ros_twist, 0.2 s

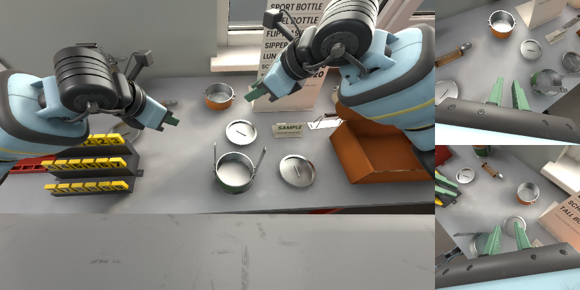R 511 -86 234, 36 43 -83, 85 -52 10, 28. L 468 121 184, 41 -34 -85, -63 -77 0, 20. Base. Camera 166 1 535, 54 0 -84, 0 -100 0

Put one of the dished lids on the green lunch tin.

right_twist: {linear: {x: 0.050, y: 0.001, z: -0.214}, angular: {x: -0.54, y: 0.47, z: -0.11}}
right_gripper: {position: 0.028}
left_twist: {linear: {x: 0.002, y: 0.001, z: 0.000}, angular: {x: 0.00, y: 0.00, z: 0.00}}
left_gripper: {position: 0.020}
cmd_vel: {linear: {x: 0.000, y: 0.000}, angular: {z: 0.00}}
